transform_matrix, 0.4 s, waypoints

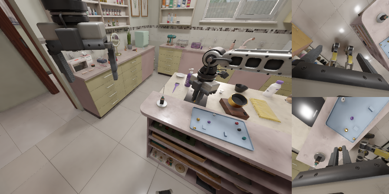R 462 -298 872, -1 0 -100, -96 -27 1, 13. L 388 110 1065, 0 0 -100, 0 -100 0, 110. Base. Camera 125 -9 1194, 77 -8 -64, -11 -99 0
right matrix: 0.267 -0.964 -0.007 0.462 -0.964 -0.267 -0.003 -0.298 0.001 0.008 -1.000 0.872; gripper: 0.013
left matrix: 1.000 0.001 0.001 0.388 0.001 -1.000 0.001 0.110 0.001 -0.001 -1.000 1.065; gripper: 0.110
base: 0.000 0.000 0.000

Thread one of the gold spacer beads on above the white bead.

right matrix: 0.176 -0.984 0.003 0.563 -0.984 -0.176 -0.005 -0.191 0.005 -0.002 -1.000 0.922; gripper: 0.009
left matrix: 1.000 0.001 0.000 0.389 0.001 -1.000 0.000 0.110 0.000 0.000 -1.000 1.065
